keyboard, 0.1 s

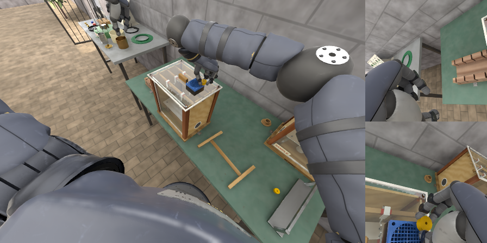R 90 337 431, 1 100 1, 97 -1 25, 11, tips 7 31 123, 25 55 125, 2 60 125, -10 42 56, -22 42 51. L -232 194 552, -29 95 11, -36 0 -93, 16, tips 15 -25 124, 16 -68 126, 6 -43 74, -10 -40 66, -21 -39 59. Base. Head 21 56. Camera 1417, 0 83 55, 100 0 0

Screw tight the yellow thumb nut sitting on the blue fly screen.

R> x11 thumb -5 0 1 middle 0 2 1
